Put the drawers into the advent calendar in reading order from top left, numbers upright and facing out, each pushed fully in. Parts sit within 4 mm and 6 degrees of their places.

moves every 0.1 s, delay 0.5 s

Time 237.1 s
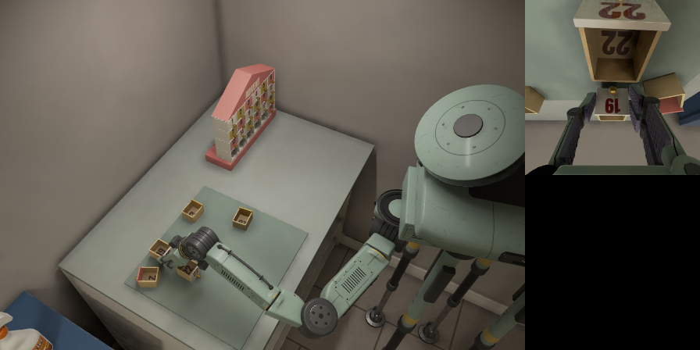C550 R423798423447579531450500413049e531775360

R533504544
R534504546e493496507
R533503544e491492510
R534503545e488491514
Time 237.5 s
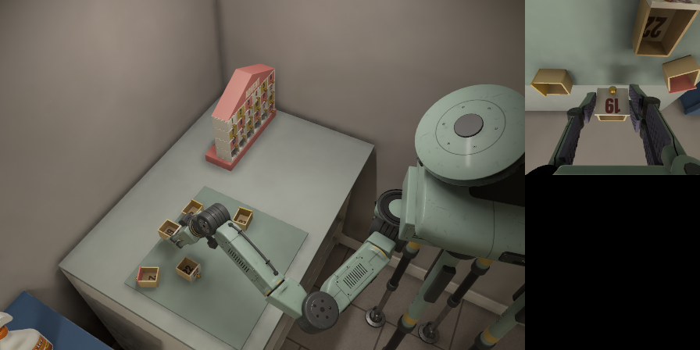C550 R434787438447579530450500413049e530766361

R533503545e485494517
R533504545500500500500e483493521
R534504545e483491522
R533504544e482490526
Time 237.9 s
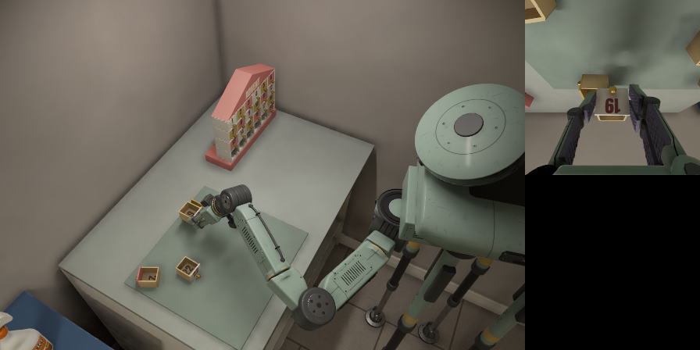C550 R447789455447579530450500413049e528765363

R534503545e480491532
R534503545e480491535
R533503544e481490539
R532503544e482490541
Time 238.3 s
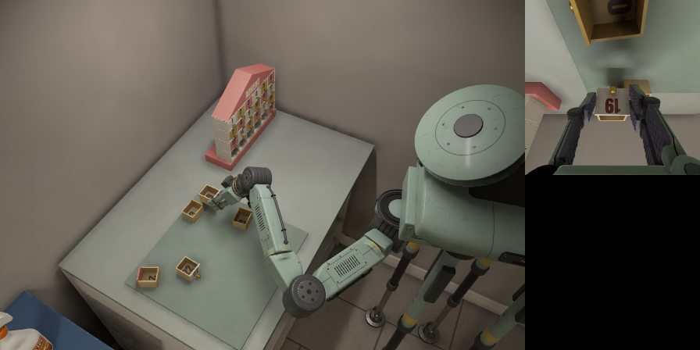C550 R463790476446579530451500413049e521761372

R532503545e483491546
R529503547e485491549
R519503543501499500500
R505502536
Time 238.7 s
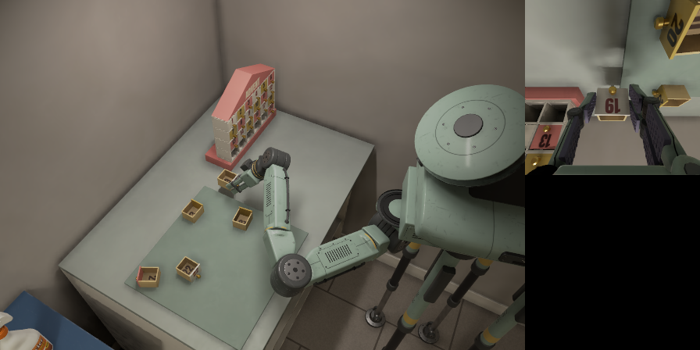C550 R477792495446579530451500413049e513756387

R497500525
R497500513500501500500
hold
hold
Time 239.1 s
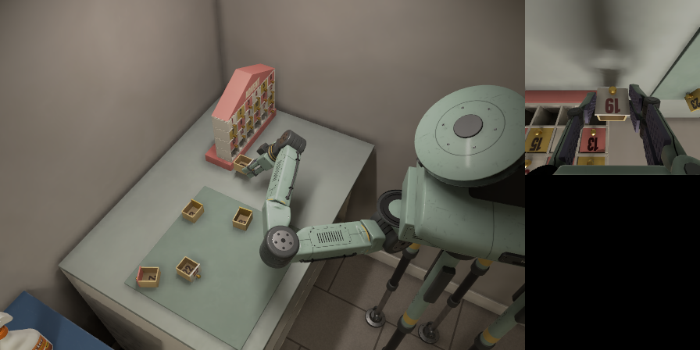C550 R488793512446579530451500413049e507753402

R493500502
R487500507500499499500
R483501510e499498509
R481501510500499500500
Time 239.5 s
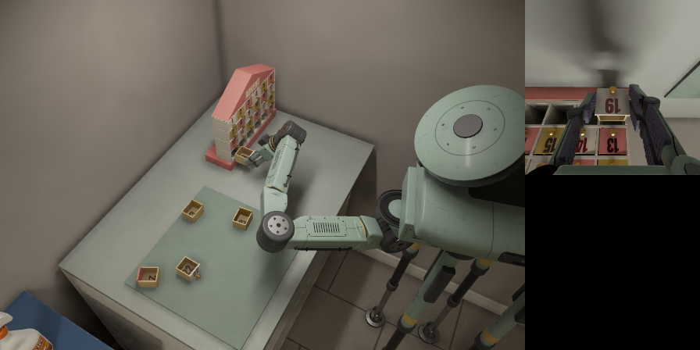C550 R488793521446579530451500413049e505753414

R480500510
R482501510
R489501506
hold
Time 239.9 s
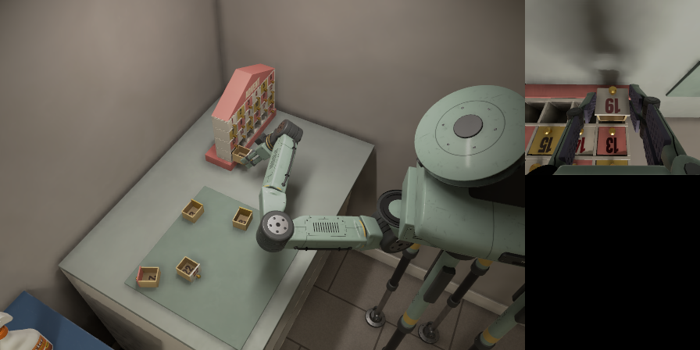C550 R484794523447580529452500412049e505753416

R500500500
hold
hold
hold
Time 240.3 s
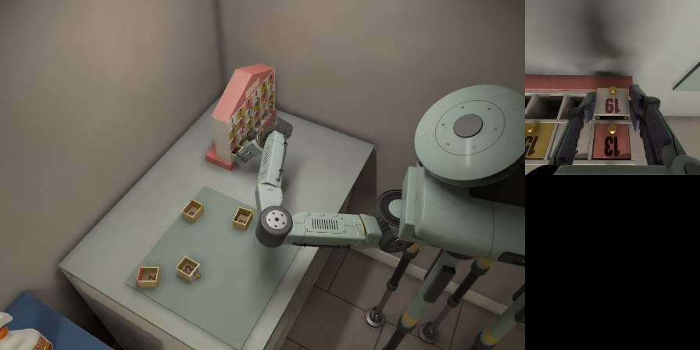C550 R477794527447579529452500412049e504754419

R500500500500500500510
R500500500500500500509
hold
hold
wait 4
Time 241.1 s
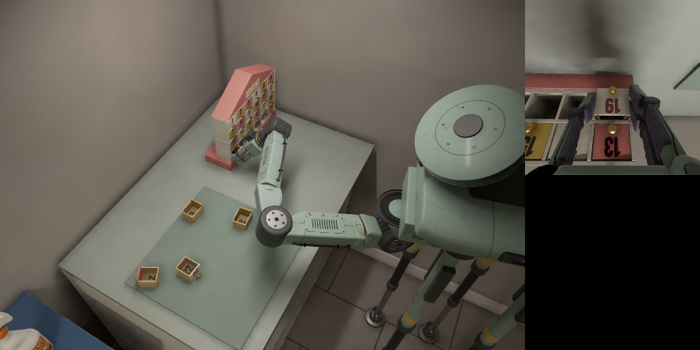C550 R477794527447579529452500412049e504754419

R507500496
R519500489500501500500
R523499492e501497492
R518499504e500495504
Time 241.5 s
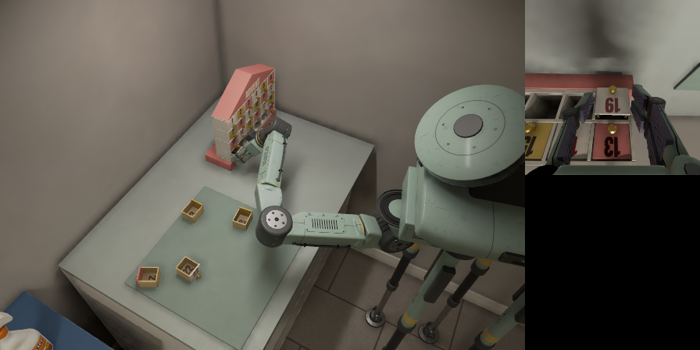C550 R477794527447579529452500412058e504754419

R505500514e499497513
R490500515e499500515
R482500512e499502511
R482500510e499502509
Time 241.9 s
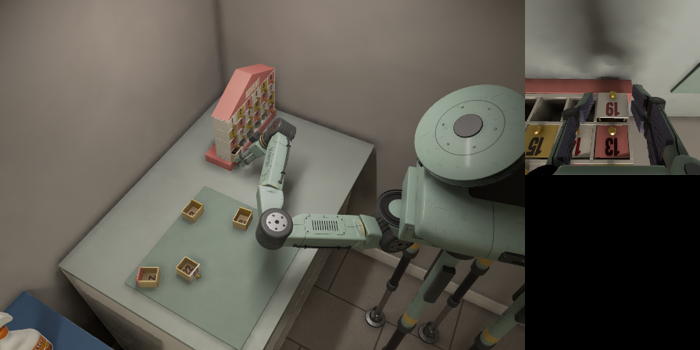C550 R483794524447579530451500413058e504754416

R488500507e500500506
R495499503e500500502
hold
hold
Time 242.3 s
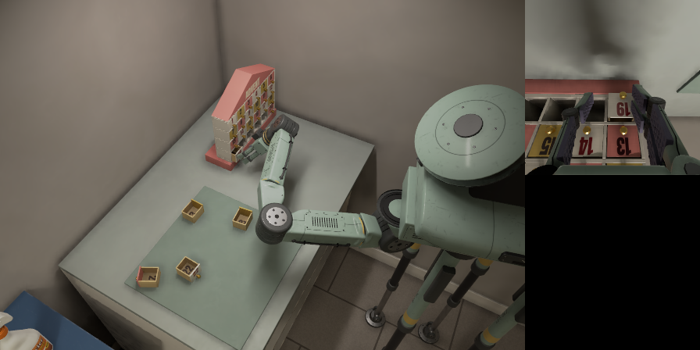C550 R482794529447579530451500413058e504753421

hold
R510497493500500500506
R520495485500498500500
R523493477500492500500
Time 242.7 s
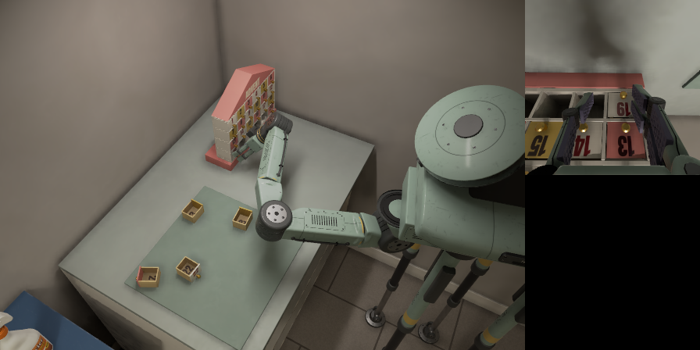C550 R478793531447579530451500413058e504754423

R518495474499486499500e503487494
R510497475499483498500
R502499477499482497500
R498499478499482497500
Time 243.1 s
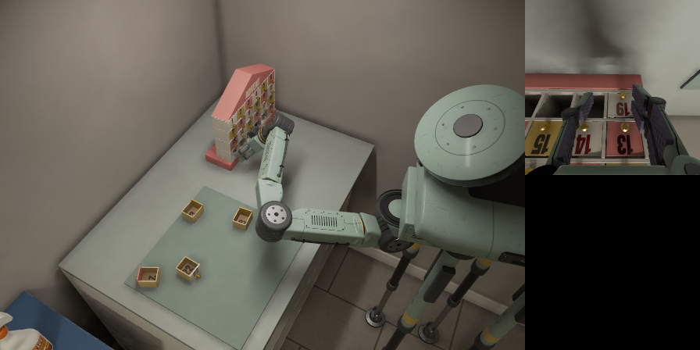C550 R481793530447579530452500412061e504754423

R498499479499481497500
R499499480499481498500
R498500480499482498500e502492502
R498500479499482498500e504485499
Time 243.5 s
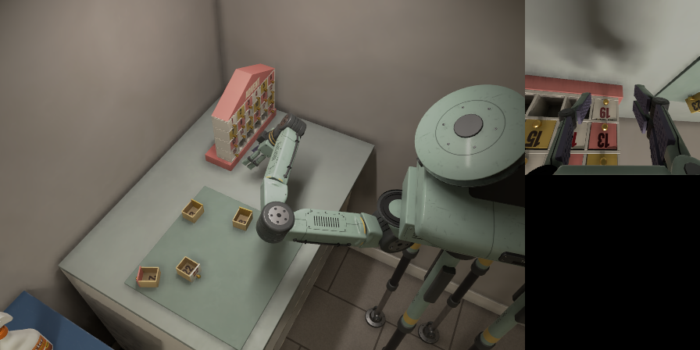C550 R487791518443581516473501404064e505750419

R498499479500482498500e505482498
R499499480500482497500e504486498
R498500480500481497500e502493499
R498500480501481498500e501498498
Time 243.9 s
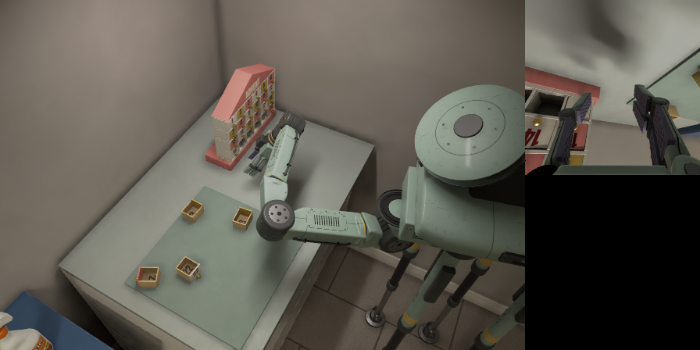C550 R486791509444583501500500400064e505748420

R499499480501482498500e504490496
R499499480500482498500e506484495
R499499480500482498500e504489495
R498500479501482498500e502496494
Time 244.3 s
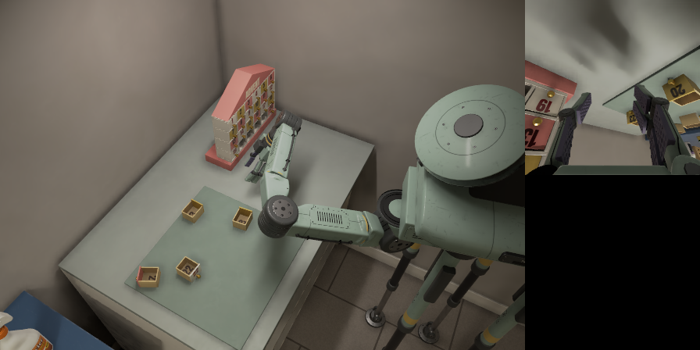C550 R485791502448585488523500403064e507743419

R499500480502482498500e501500493
R499499480501482498500e501501493
R499499480501482498500e501500492
R499500480501482498500e504493491
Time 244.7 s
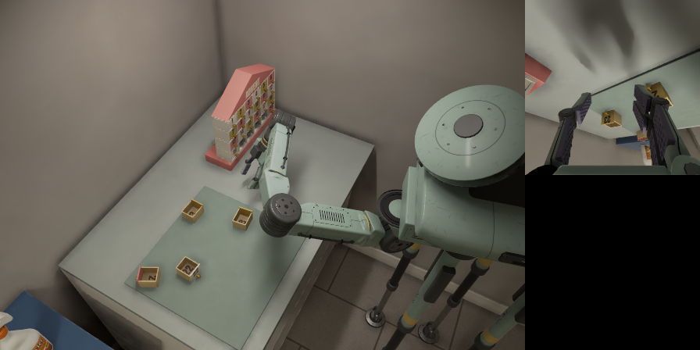C550 R484790493455586476548500412064e508739418

R499500480502482498500e507486491
R498499480502482499500e506490491
R499499480502482499500e504496489
R499500483502484499500
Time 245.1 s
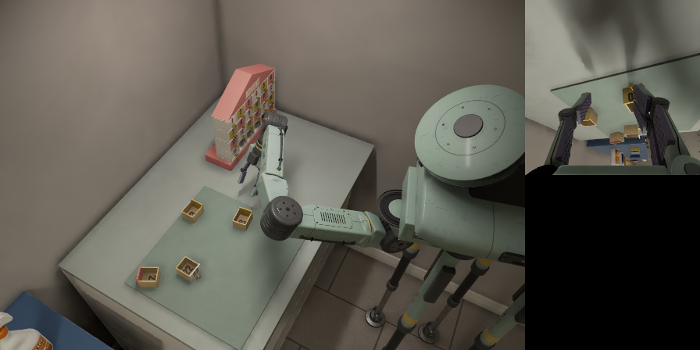C550 R484790485466588467569500428064e509738415

R499500487501488499500
R500500494500494499500
R500500498
hold
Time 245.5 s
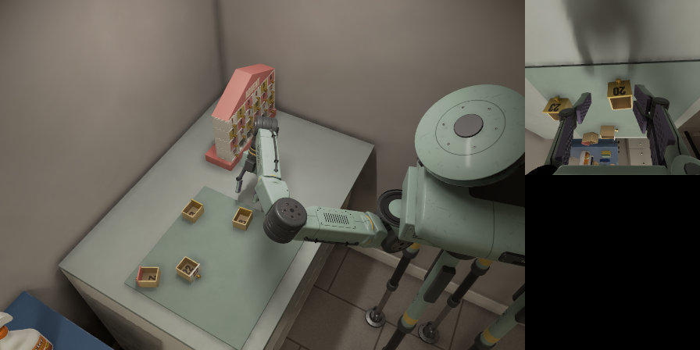C550 R483790475478590462588500452064e511734409

hold
R499514498
R498528497
R498534496
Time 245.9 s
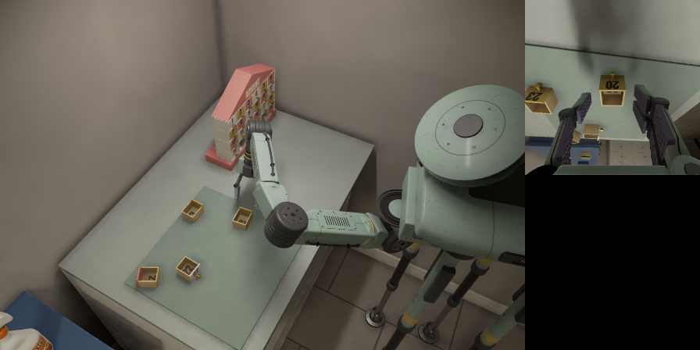C550 R483790472484590460593500462064e512735407

R499530496e497511496
R499518498
hold
hold
hold
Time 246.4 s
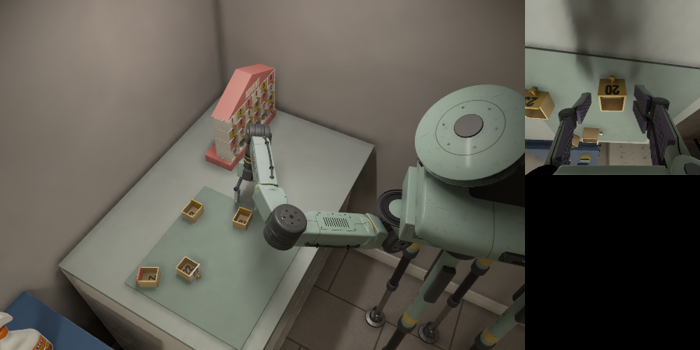C550 R483797471484590460592500462064e510740406

R500500500
R500500500500500500476
hold
hold
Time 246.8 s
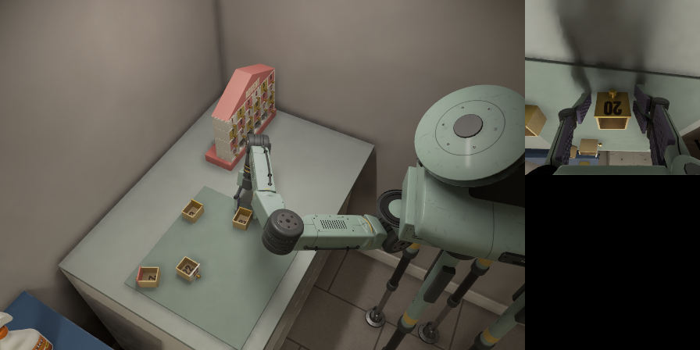C550 R482804470484590460592500462064e510741406

hold
hold
hold
hold
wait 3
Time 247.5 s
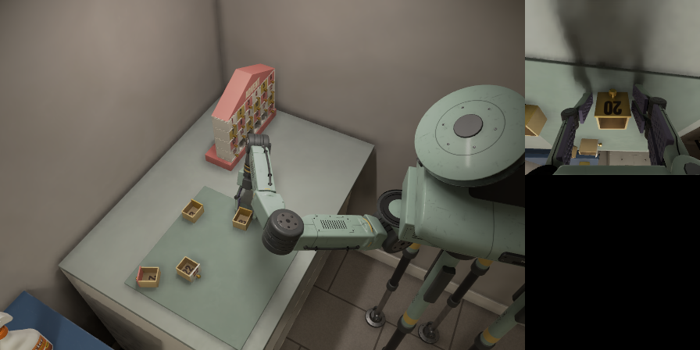C550 R482804470484590460592500462052e510741406

R500498500
R500486500
R501472501500501500500
R502462506501505500500
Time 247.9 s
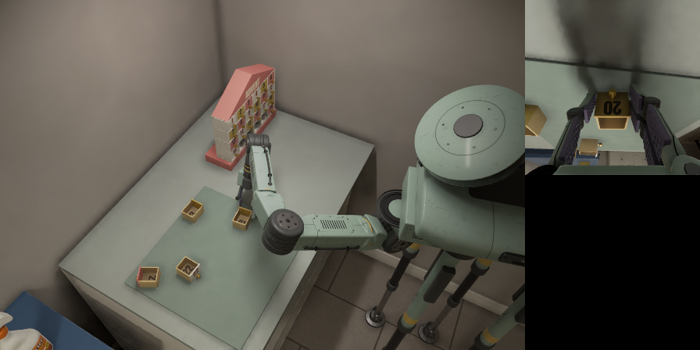C550 R482804470484590460592500462049e510741406

R503462512500510500500
R504476518500515500500e503487510
R506492521499518500500e501492510
R506502522499519500500
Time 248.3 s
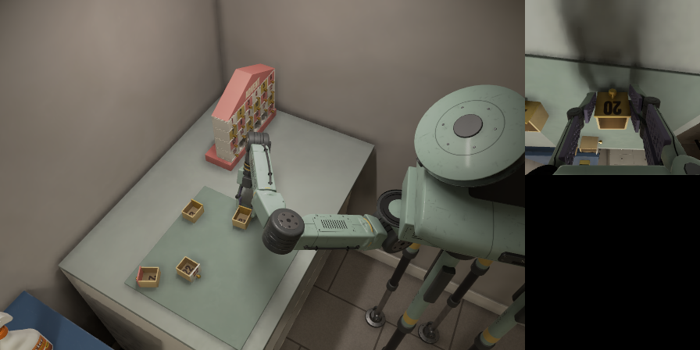C550 R482798470484590461592500461049e511738406

R506504522500519500500
R506503523501519500500
R506503522501519500500
R506503523501519500500
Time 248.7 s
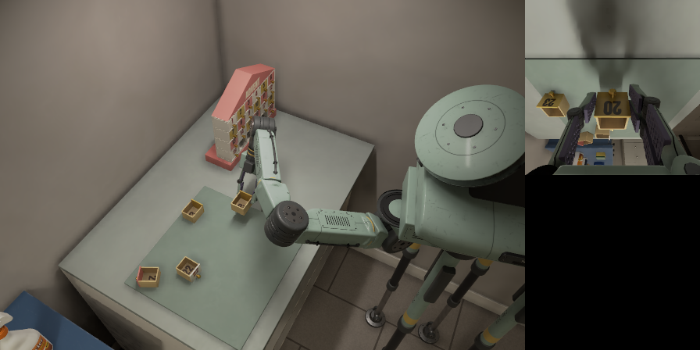C550 R484787477476590465583500444049e512733409

R506503523500519500500
R506502522500519500500e499500508
R507503522500519500500
R507503522501519500500
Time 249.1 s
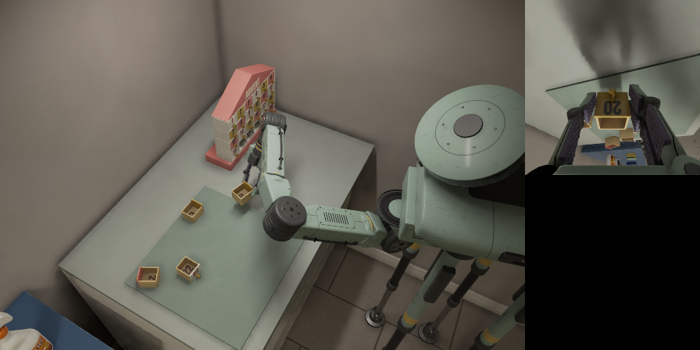C550 R487789486467590473564500423049e511735413

R506503523501519500500
R506502523500519500500
R507502523500519500500
R506503522500519500500e498503506
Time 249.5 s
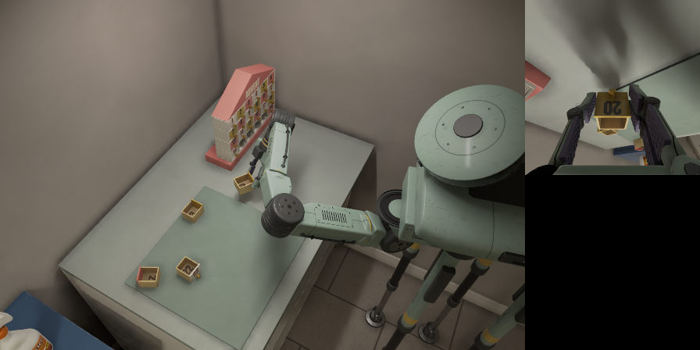C550 R489790495461590481543500410049e510736415

R506503522501519500500e499502505
R506502522501519500500
R507502522500519500500
R507503523500519500500
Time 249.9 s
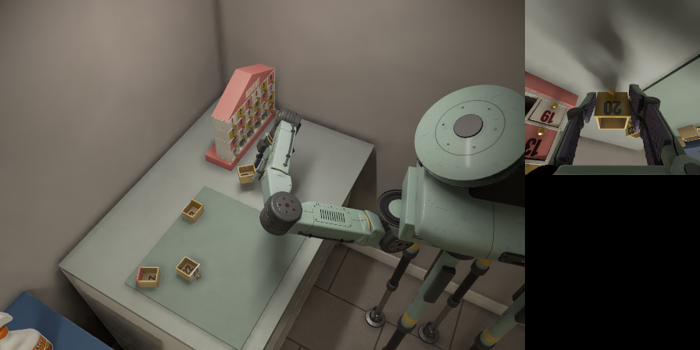C550 R492791506458590494513500401049e508738419

R507503524500519500500
R505503525501519500500
R502502526501518500500e498506509
R496502527500514500500e499503514
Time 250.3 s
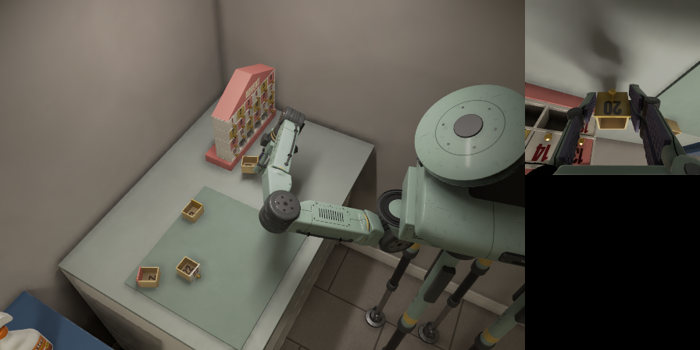C550 R495792514458591505488500401049e508739421

R491501526500509500500
R492501518
hold
hold
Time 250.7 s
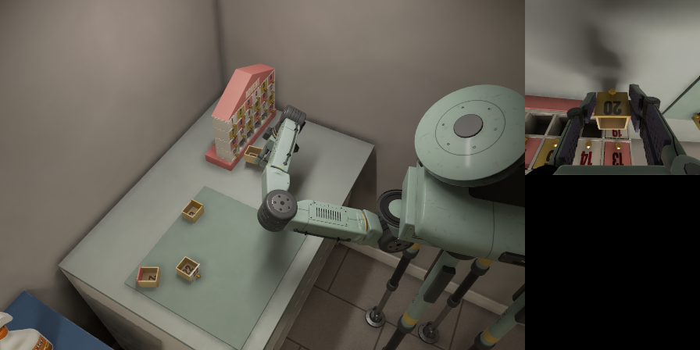C550 R497793526462591518458500409049e506743426

R500499499
hold
hold
R494500503
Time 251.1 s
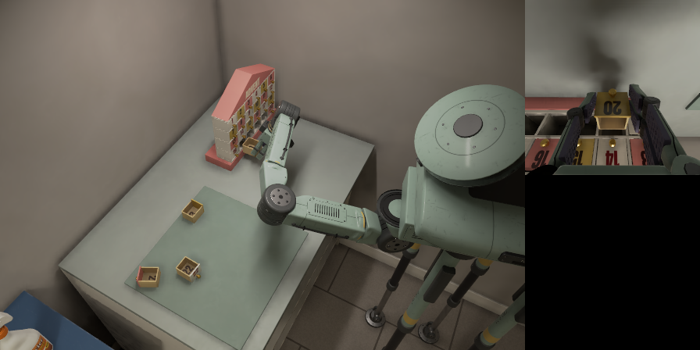C550 R495794533463591521451500413049e506745431

R488500507
R484501509
R482501510500501501500
R481501511
R483501510
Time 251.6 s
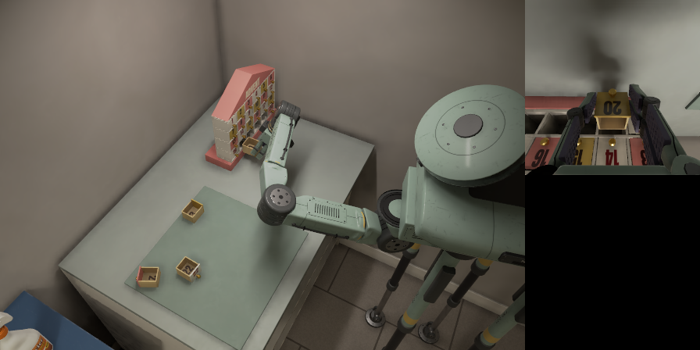C550 R495794533463591521451500413049e506745431

R489501506e501498505
Re501497501
hold
hold
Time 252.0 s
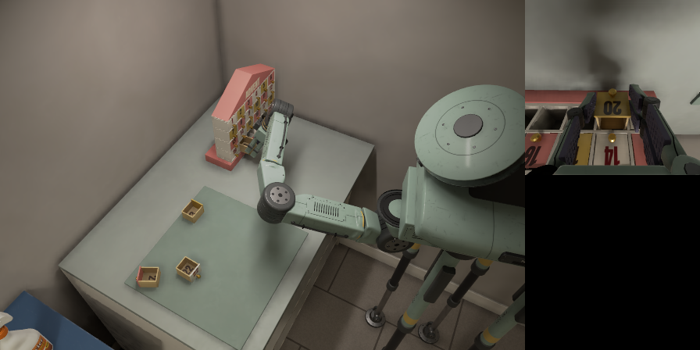C550 R487794537463591521451500413049e506747435

R500500500500500500510
R500500500500500500509
hold
hold
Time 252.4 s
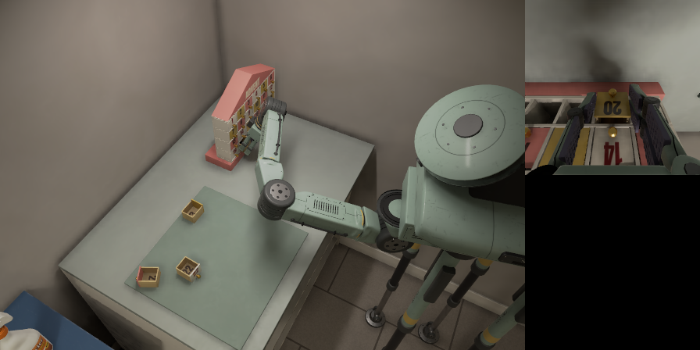C550 R483794539463590521450500413049e506747436

R502500499
R513500493
R524499488
R522499497500499500500
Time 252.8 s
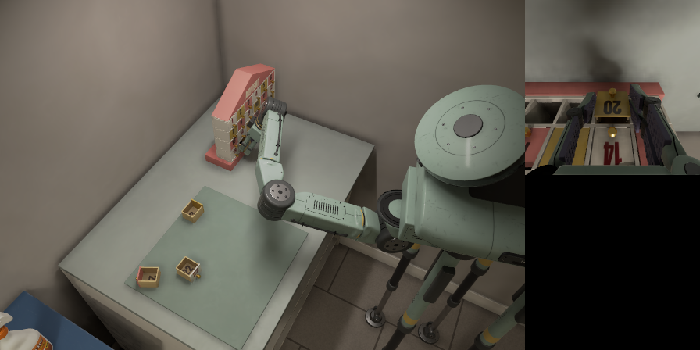C550 R483794539463590521450500413053e506747436

R512499510
R497500516
R485500515e502499513
R481500511
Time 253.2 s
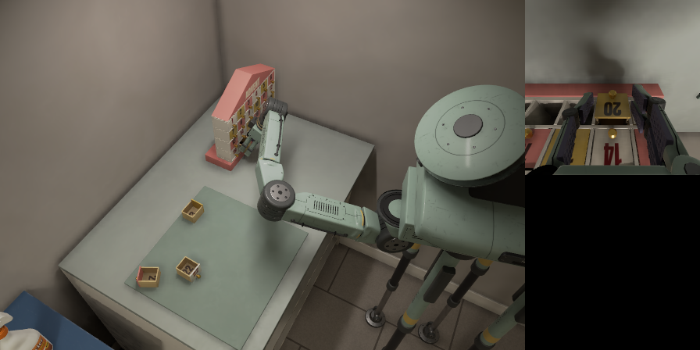C550 R486794538463590521450500413058e506746435

R485500509
R491500504
hold
hold
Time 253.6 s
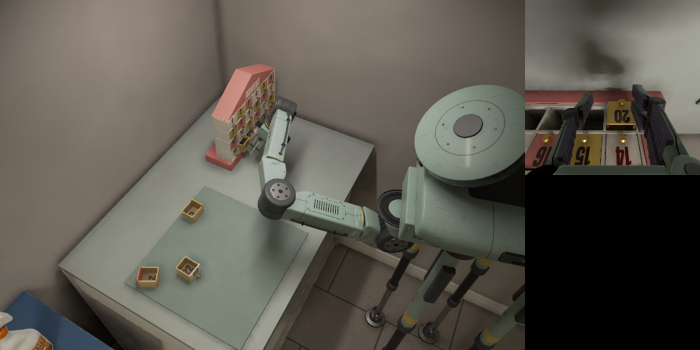C550 R490794541463590521451500413058e507746439

hold
R510496492501502500506
R520493483500504500500
R517493474499509499500
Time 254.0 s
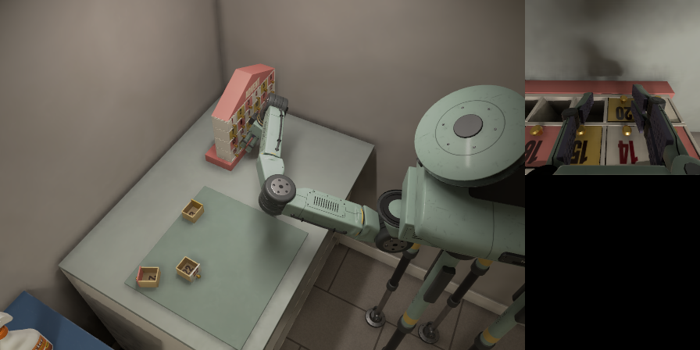C550 R485794544463591520451500413058e507747441

R506494470499515498500e497501462
R494497470498518497500e498504461
R487498471498519497500e499507465
R484499474497520497500
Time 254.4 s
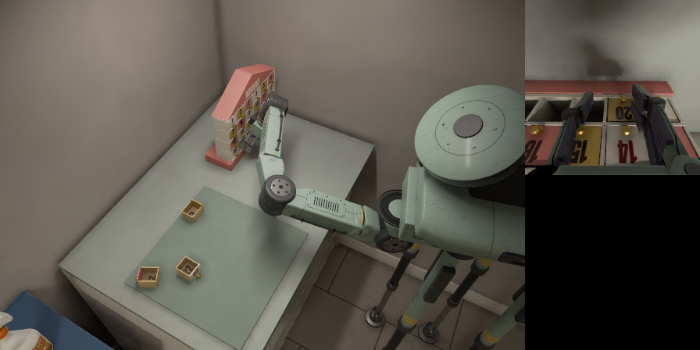C550 R486794543463591521451500413058e507746440

R484499474497519498500
R484499474497519498500
R483499474497519498500
R483499474497520498500
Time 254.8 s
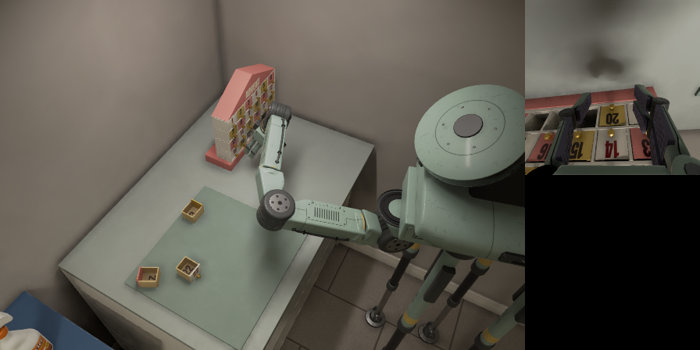C550 R489791531469591526436500424064e505746426

R484499474497519499500e502506484
R484499473497519499500e502504486
R484498474497519499500
R485499475496519499500
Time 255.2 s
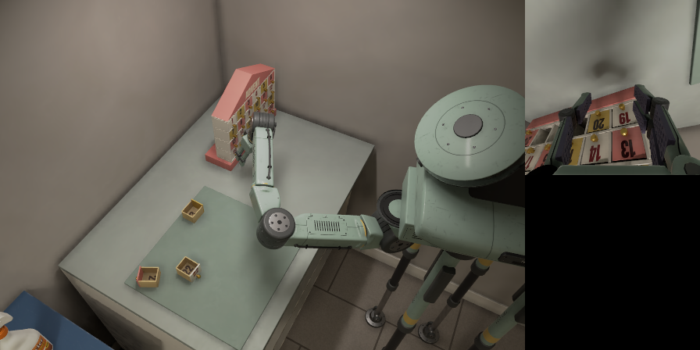C550 R483790520480593530417500445064e505751414

R484499474496519500500
R484499474497519500500
R483499474497519500500e501500496
R483499474496519500500e501498498
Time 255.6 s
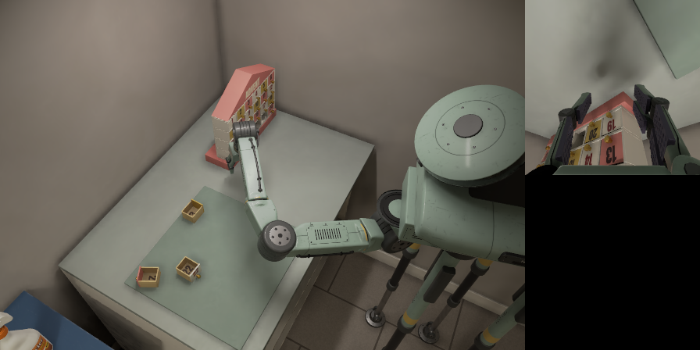C550 R475790509491595530404500471064e506755407

R484498473496519501500e501497498
R484498473496519501500e501497499
R484499474497519501500
R484499474497519501500
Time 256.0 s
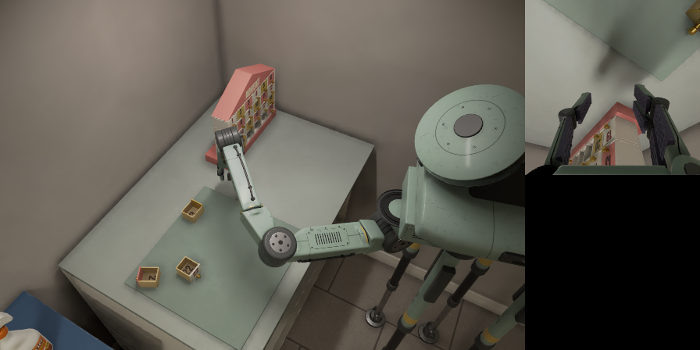C550 R468789497501596527400500502064e506757403

R483499474497519502500
R483499474497519502500e502491499
R483499474496519502500e504482499
R484498474497519502500e503487499
